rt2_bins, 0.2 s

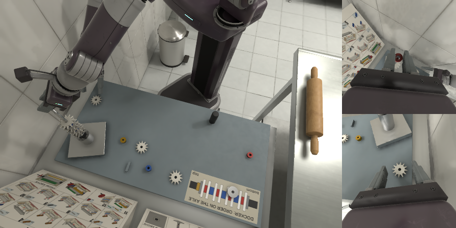R 584 -64 77, 51 54 -67, 72 -69 0, 67. L 713 109 352, 64 -39 -67, -52 -85 0, 23. Base. Camera 593 533 849, -26 -33 -91, -80 61 1

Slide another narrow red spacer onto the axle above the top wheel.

0 128 128 128 128 128 128 74 129 127 121 128 128 128 203 128 128 128
